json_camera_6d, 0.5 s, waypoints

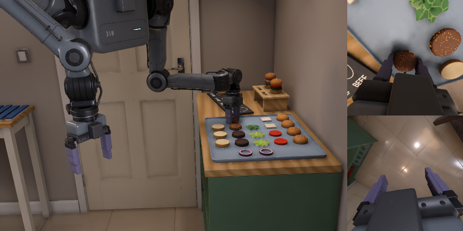R -219 123 957, 6 94 33, -64 28 -71, 94. L 280 18 1687, 5 95 32, -67 27 -70, 54. Base. Camera 1460, -6 -94 -33
{"right": {"position": [-0.219, 0.123, 0.957], "rotation": [0.764, 0.168, -0.622, -0.642, 0.284, -0.712], "gripper": 0.094}, "left": {"position": [0.280, 0.018, 1.687], "rotation": [0.745, 0.176, -0.644, -0.665, 0.273, -0.695], "gripper": 0.054}, "base": [0.000, 0.000, 0.000]}

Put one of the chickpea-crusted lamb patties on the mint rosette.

{"right": {"position": [-0.219, 0.123, 0.957], "rotation": [0.764, 0.168, -0.622, -0.642, 0.284, -0.712], "gripper": 0.094}, "left": {"position": [0.280, 0.008, 1.684], "rotation": [0.745, 0.177, -0.644, -0.665, 0.273, -0.695], "gripper": 0.051}, "base": [0.000, 0.000, 0.000]}
